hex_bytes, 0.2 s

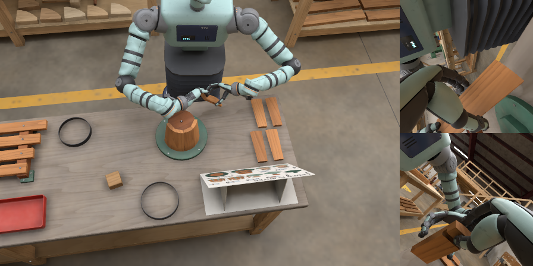R 78 1370 878, 59 73 35, 64 -68 35, 10, tips 13 27 104, 19 50 105, 3 51 105. L 124 1430 906, -68 61 -41, 52 0 -86, 61, tips 13 -2 105, 18 -76 105, 3 -76 105. Base. Camera 2381, 4 89 45, 100 -4 0

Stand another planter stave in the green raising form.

7FB8007FD800800800FFF8008008008008008008008008007FF80E6A87ED7FF7EA3C3800800800800800800800800800800800800
